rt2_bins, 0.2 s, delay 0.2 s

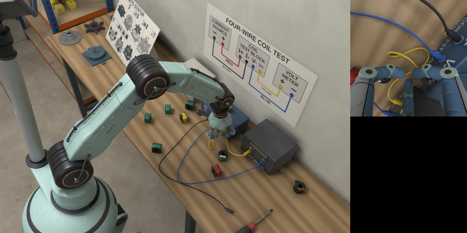R 553 -87 65, 9 0 -100, 100 3 9, 15, tips 0 -16 132, 13 8 133, -14 8 132. Base. Camera -86 -629 1173, 38 51 -77, 80 -60 0

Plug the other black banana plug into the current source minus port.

0 105 95 130 129 131 97 211 128 128 128 128 128 128 128 128 128 128 128 128
